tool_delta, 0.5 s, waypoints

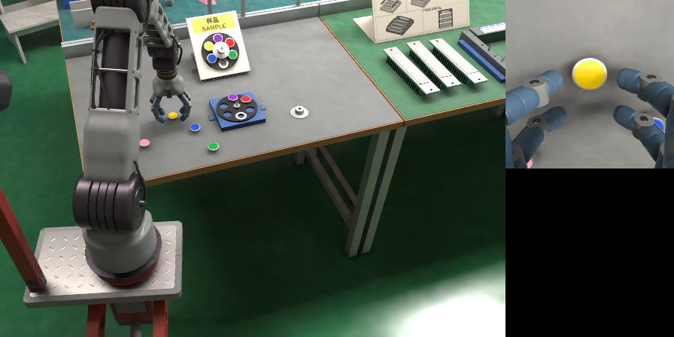R -237 1051 1250, 0 100 0, 99 0 15, 44, tips 18 -30 147, 18 30 146, -18 29 146, -18 -30 147. Base. Camera 1084, 1 72 70, 100 -1 0

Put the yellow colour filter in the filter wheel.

R499500516500500500486t500508500i500493500m500493500r500508500 B500500500
